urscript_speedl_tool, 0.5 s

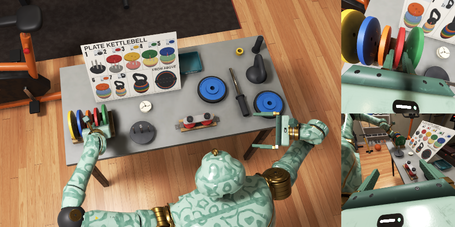R 322 1193 454, -94 29 15, 8 -24 97, 110. L -324 1363 545, -15 71 69, 98 0 21, 23. Base. Camera 1462, 0 92 40, 100 0 0

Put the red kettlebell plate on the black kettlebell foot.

speedl(in_tool([0.000, 0.000, 0.000, 0.00, 0.00, 0.00]), a=5) # right
rq_move(0) # right
speedl(in_tool([0.000, 0.000, 0.012, 0.00, 0.00, 0.00]), a=5) # left
rq_move(254) # left
set_base([0.000, 0.000, 0.000])
